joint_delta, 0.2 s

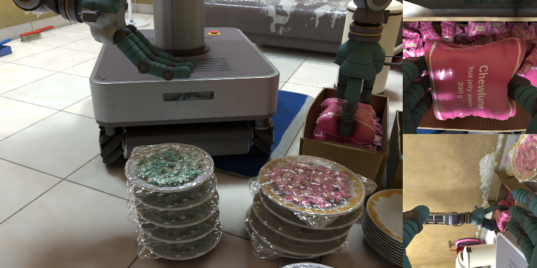R joints 70 103 24 85 23 43 11, 469 -11 455, 29 94 -15, 0 -16 -99, 159, tips 0 -95 231, 37 92 234, 0 92 235, -37 93 235. L joints 56 96 -5 78 36 -12 59, 315 478 141, -1 0 -100, 86 -51 -1, 119, tips 0 78 232, 37 -73 235, 0 -70 235, -37 -69 235. Torso joints 7. Camera 1294 -86 626, -88 11 -46, 12 99 0

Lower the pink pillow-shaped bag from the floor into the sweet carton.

R500501500498500502500501t500500500i500500500m500500500r500500500 L505515502481496499499486t500489500i500507500m500505500r500507500
